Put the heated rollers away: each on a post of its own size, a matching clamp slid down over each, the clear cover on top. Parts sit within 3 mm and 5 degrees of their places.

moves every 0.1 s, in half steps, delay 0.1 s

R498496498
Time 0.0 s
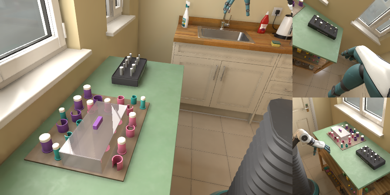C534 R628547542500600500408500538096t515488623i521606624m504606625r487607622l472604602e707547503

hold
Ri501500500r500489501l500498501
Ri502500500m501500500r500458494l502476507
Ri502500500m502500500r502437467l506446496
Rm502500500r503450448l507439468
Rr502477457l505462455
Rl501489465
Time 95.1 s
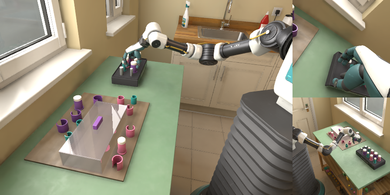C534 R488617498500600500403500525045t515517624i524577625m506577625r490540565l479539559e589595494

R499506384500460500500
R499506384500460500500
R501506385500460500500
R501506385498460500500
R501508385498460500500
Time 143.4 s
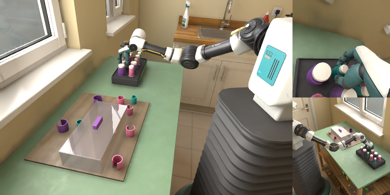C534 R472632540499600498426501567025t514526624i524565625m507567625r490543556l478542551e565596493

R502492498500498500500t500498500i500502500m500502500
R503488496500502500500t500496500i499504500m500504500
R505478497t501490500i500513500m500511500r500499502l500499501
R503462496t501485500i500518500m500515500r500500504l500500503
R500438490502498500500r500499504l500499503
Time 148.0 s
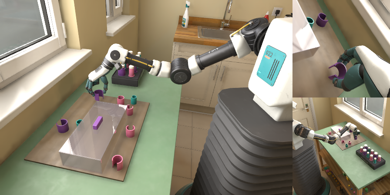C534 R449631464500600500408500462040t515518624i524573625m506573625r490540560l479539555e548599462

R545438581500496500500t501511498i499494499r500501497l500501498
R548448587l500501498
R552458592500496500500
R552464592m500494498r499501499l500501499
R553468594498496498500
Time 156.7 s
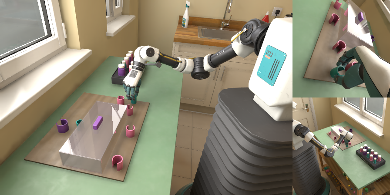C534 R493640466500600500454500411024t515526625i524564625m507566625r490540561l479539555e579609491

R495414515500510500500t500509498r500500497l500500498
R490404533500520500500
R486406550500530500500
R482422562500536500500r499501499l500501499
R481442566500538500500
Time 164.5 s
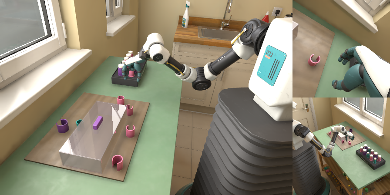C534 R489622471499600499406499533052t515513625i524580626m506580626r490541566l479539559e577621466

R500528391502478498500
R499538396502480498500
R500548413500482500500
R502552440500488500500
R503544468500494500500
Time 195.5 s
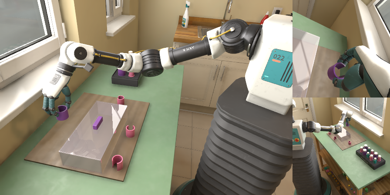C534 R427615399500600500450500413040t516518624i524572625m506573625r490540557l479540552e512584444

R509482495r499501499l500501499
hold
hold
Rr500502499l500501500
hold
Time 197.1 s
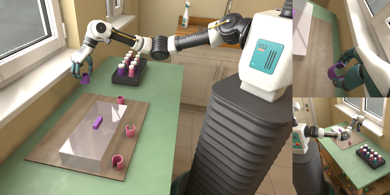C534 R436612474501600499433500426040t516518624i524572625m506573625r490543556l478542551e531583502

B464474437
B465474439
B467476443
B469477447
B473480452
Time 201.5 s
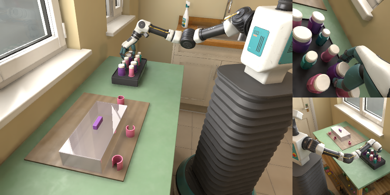C534 R478631569500600500411500454040t516518624i524572625m506573625r490543556l478542551e573590556

R505496497500498500500t500506499i500497499m500497499
R505496497500496500500t499500500i500499500m500499500
R504494499500498500500t500498500i500502500m500502500
R502488498500502500500t500496500i500505500m500504500
R502478498500504502500t500495500i500508500m500507500r500499502l500499501
R505464497t500497500m500506500r500496503l501498505
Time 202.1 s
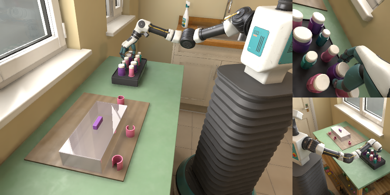C534 R477630569500600499411500454049t515514624i524577625m506577625r490543556l478542551e573590556

R505444493500500500500i500503500r500499505l500499503
R503428480500496500500r500499503l501499506
R502436454500490500500r500501505
R502458425500484500500
R500482401500480500500r500501503
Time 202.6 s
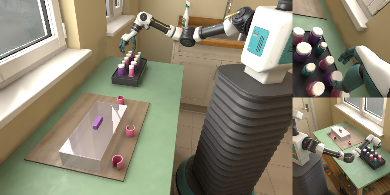C534 R478617560500600500414500449053t515512624i524581625m506581625r490541563l479540558e572588556

R500494389500476500500r500500502l500499501
R501500385500476500500
R501500385500476500500
R503502385500476500500r500499501
R503502385500476500500
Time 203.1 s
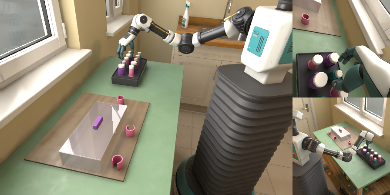C534 R477617532500600500426500432053t515512624i524581625m506581625r490541565l478539559e568596543

R501502385500474500500
R501500385500474500500
R501502385500476500500
R501502385500476500500
R501502385498476500500
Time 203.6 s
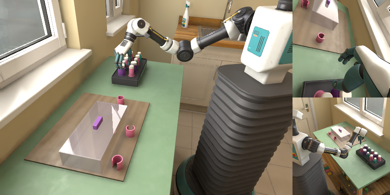C534 R477619503500600500443500418053t515512624i524581625m506581625r490540566l478539559e562599522

R501504385500476500500
R501510387500476500500
R503518387500476500500
R502532393500478502500
R502544401500480502500
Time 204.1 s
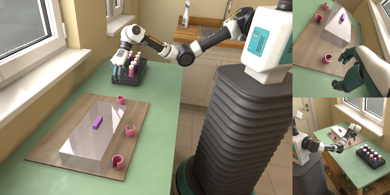C534 R476623474500600500461500408053t515512624i524581625m506581625r490540566l478539559e559597501

R503556423500484500500
R502558450500490500500
R502548476500494502500
R504530490
R505512497
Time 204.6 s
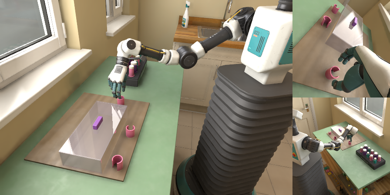C534 R476636462500600500470500405053t515512624i524581625m506581625r490540566l478539559e559596493

R504502499
hold
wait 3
R500496500
hold
hold
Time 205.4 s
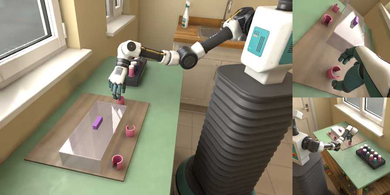C534 R476637462500600500470500405053t515512624i524581625m506581625r490540566l478539559e559596493

hold
R504510499t500505500i500495500m500495500
R504524499
R504528499t500505500i500495500
R502520498t500504500i500495500m500496500
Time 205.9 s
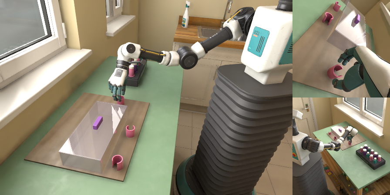C534 R476641462500600500470500405044t515517624i524576625m506576625r490540566l478539559e559596493

R502508498500500500500t500504500i500495500m500496500
R504502499t500504500i500495500m500496500
Rt500504500i500495500m500496500
Rt500504500i500495500m500496500
Rt500499500i499500500m500496500
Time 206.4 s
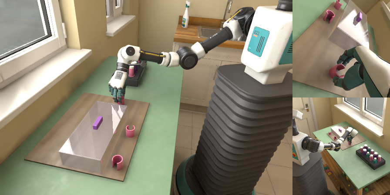C534 R476643462500600500470500405034t515521625i524569626m506571625r490540566l478539559e559597493

R502496498t500502500i499499500m500499500
Rt500507499i499497499m500499499r500500499
R502494498t501512498i500495499m500497499r500500497l501500497
R502482498t500509498i500496499m500497499
R502466500i500495499m500496499r500500497
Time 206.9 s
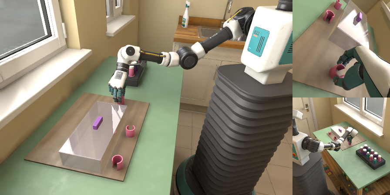C534 R476642462500600500470500405032t515522624i524569625m506570625r490540563l479539557e559596493

R502440511500502500500t501508499r500500497l501501497
R504420523500506500500
R505408541500510500500i499495499r500500497
R506412562500514500500t501510498i499494499m500495499r500500497l500500498
R505426580500518498500t501511498l500500498
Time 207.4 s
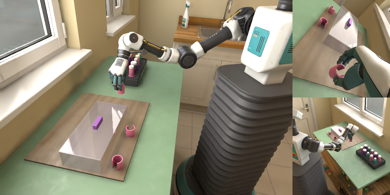C534 R476622473499600500462500407032t515522625i524568625m506570625r491540559l479540553e559597498

R505442594500522498500t501512498r500501498
R505458602500524498500l500501499
R507468607500524500500r499501499l500501499
R508476609500526500500i499493498r499501499
R508482611500526500500
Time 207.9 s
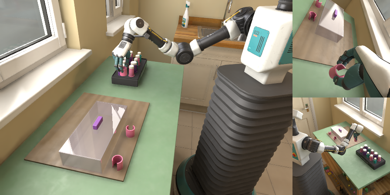C534 R477613500500600500443500418032t515522625i524568625m507570625r490541557l479541552e560598518

R506486610500526500500r500501499l500501499
R506486610500526500500
R506488610500526500500
R506486610500524500500
R506486610502524500500
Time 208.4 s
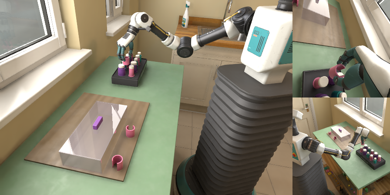C534 R478611526500600499428500431032t515522625i524568625m507570625r490542556l478542551e566596540

R508486611502526500500
R508486611500526500500
R506486610500526500500
R506488610500526500500
R506490609502526500500
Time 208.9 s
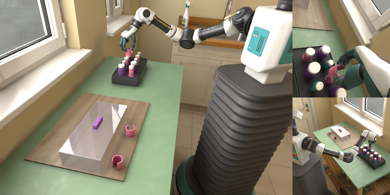C534 R479609554500600499414500449032t515522625i524568625m507570625r490542556l478542551e573588557

R508494611502526500500t502512497i499494499r500501499
R509498607500524500500
R507508594500522502500
R506514576502518502500
R505520545502512500500
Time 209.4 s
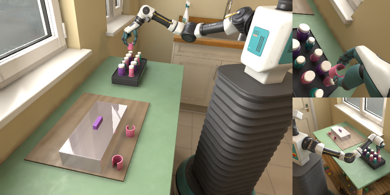C534 R480611580500600499405500468032t516523624i524569626m507570625r490543556l478542551e575582564

R505518521
R503510505
hold
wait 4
R505496497
hold
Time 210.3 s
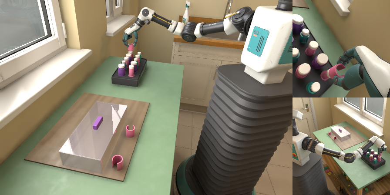C534 R480614583500600500405500470032t516523624i524569626m507570625r490543556l478542551e576582564

hold
hold
R503502496
R503508494500502502500
R503516494
R504518499t501511498m500494498
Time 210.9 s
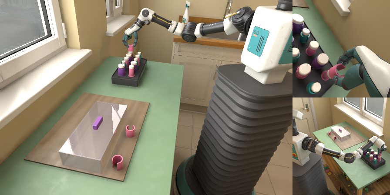C534 R480615583500600500404499470032t516523624i524569626m507570625r490543556l478542551e577583564

R504524499
R502528498
R503536496
R503538496
R504538499
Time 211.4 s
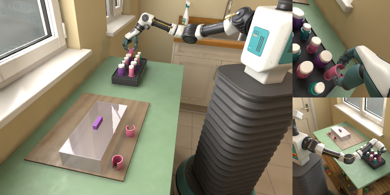C534 R480624583499600499404499470032t516522624i524568626m507569625r490543556l478542551e577586563

R504534499
R505526497
R505518497
hold
hold
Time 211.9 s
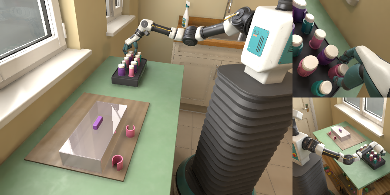C534 R480632583499600500404499470032t516522624i524568626m507569625r490543556l478542551e577588561

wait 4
R504494499
hold
hold
hold
R502496498500496500500t500506499i499497499m500497499
R502494498t500501500i500499500m500499500
R504492499t500498500i500502500m500502500
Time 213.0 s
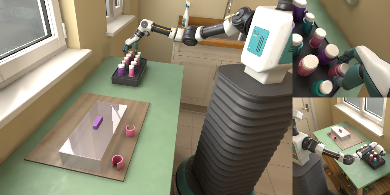C534 R480631583499600500405499469032t516522624i524569626m507570625r490543556l478542551e576587561

R505488497500502500500t500496500i500504500m500505500
R505478497t500494500i500509500m500507500r500499502l500499501
R505466497502504500500t500496500i500507500r500498506l501497503
R506444489502506500500t499499500i500504500r500499504l501498505
R506430477500512500500r500499503
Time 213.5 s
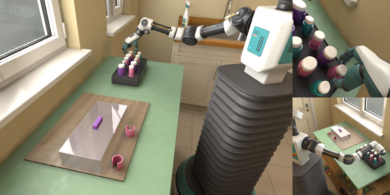C534 R480627583499600500404500471046t516516625i524577626m507577625r490541559l479540553e578586563

R507440459500520500500r500499505l500500502
R511466445500528500500l500500503
R512488441500530500500r500500504
R509496447498526500500l500500503
R507502459498520500500
